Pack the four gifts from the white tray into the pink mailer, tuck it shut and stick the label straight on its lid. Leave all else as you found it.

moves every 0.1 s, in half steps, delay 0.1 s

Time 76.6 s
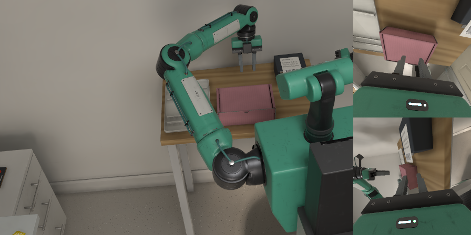C543 R596812622407533515534594499026e711793546 L528797616499596473600500496036e464739564

R490520515501500538500e482580500
R491522513501500538500e476590498 L498498499
R492522512501500535500e470592498
R496514507502500523500
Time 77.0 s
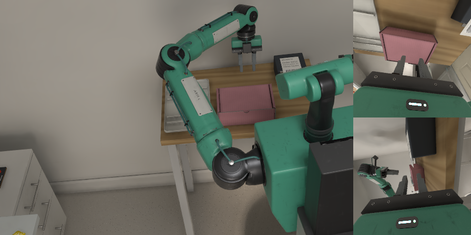C543 R595817626401507514507600500026e707810545 L527797616499596473600500496036e464739564

R496504502501500508500
hold
hold
R500498497500500500500
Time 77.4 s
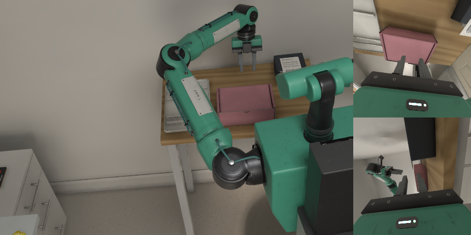C543 R595818626401500514500600500026e706813545 L527797616499596473600500496036e464739564

hold
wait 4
R496498499 L497500497
L494500498
hold
